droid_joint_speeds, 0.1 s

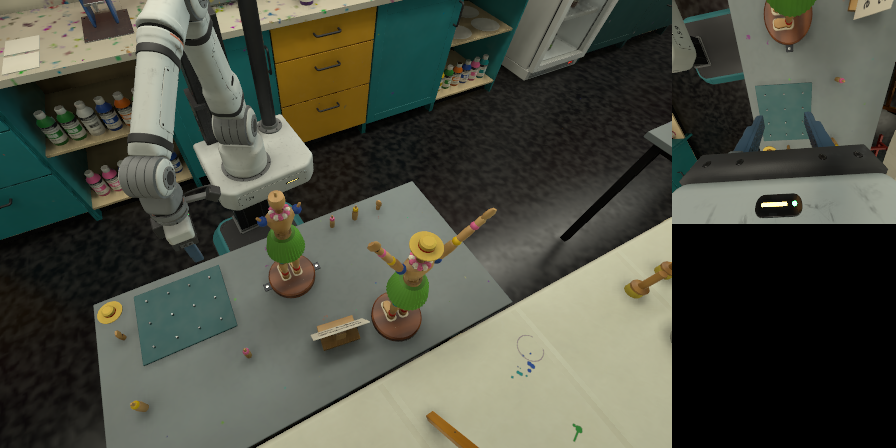R joints 33 8 112 1 60 60, 420 -235 1008, 0 1 -100, 100 -7 0, 57. Torso joints 425. Base. Camera 924 -171 1662, -49 30 -82, 51 86 1

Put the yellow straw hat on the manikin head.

[0.44, 0.34, 0.03, 0.00, -0.36, -0.44, 0.48, 0.000, 0.000, 0.000, 0.00]
